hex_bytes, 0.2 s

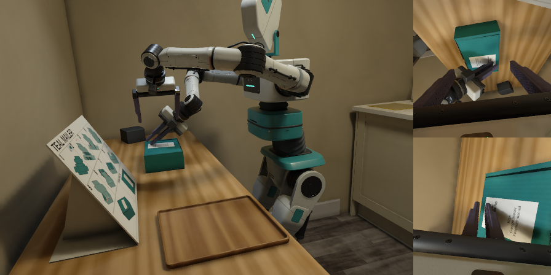R -265 295 1209, -78 61 15, 62 77 13, 13. L -194 168 1061, -11 83 55, -98 0 -20, 128. Base. Camera 393, -1 24 97, 100 6 0

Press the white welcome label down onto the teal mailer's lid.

83D7F3739800800800E36800800800800800800000800800800
